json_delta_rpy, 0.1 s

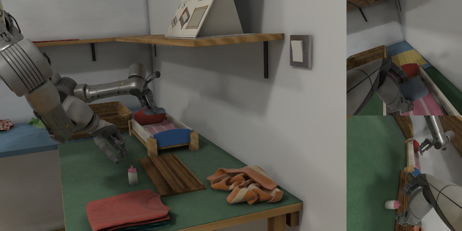R 446 -266 104, 42 -26 -87, 52 86 0, 55, tips 13 15 134, 26 87 136, 7 87 135, -11 43 71. L 713 246 141, 34 -1 -94, -1 -100 1, 50, tips 12 -8 134, 26 -75 136, 7 -75 135, -11 -47 60. Base. Camera 253 -1503 517, 30 93 -22, 95 -32 -7

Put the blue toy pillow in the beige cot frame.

{"left": {"position": {"x": 1.0, "y": 1.3, "z": -0.8}, "rotation": {"roll": 0.1, "pitch": -0.1, "yaw": 0.2}, "grip": 0.34}}
